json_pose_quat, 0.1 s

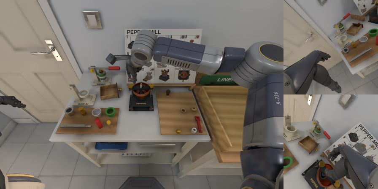R 549 46 201, -1 0 -100, 94 33 -1, 33, tips 15 23 124, 24 71 125, 6 71 126, -10 41 66, -22 39 60. L 328 479 197, 0 0 -100, -100 0 0, 96, tips 15 12 123, 21 -106 124, 4 -106 125, -13 -107 122, -28 -104 102. Base. Head 0 49. Camera 111 2 579, 66 0 -75, 0 -100 0
{"right": {"position": [0.549, 0.046, 0.201], "rotation": [0.004, -0.577, -0.817, 0.003], "gripper": 0.033, "thumb": [0.015, 0.023, 0.124], "index": [0.024, 0.071, 0.125], "middle": [0.006, 0.071, 0.126], "ring": [-0.010, 0.041, 0.066], "little": [-0.022, 0.039, 0.060]}, "left": {"position": [0.328, 0.479, 0.197], "rotation": [0.002, 0.707, -0.707, 0.000], "gripper": 0.096, "thumb": [0.015, 0.012, 0.123], "index": [0.021, -0.106, 0.124], "middle": [0.004, -0.106, 0.125], "ring": [-0.013, -0.107, 0.122], "little": [-0.028, -0.104, 0.102]}, "base": [0.000, 0.000, 0.000], "head": [0.002, 0.850]}

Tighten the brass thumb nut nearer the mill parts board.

{"right": {"position": [0.549, 0.038, 0.207], "rotation": [0.006, -0.511, -0.859, 0.000], "gripper": 0.034, "thumb": [0.014, 0.022, 0.124], "middle": [0.005, 0.071, 0.126], "little": [-0.021, 0.039, 0.060]}, "left": {"rotation": [0.001, 0.707, -0.707, 0.000]}, "head": [0.005, 0.849]}
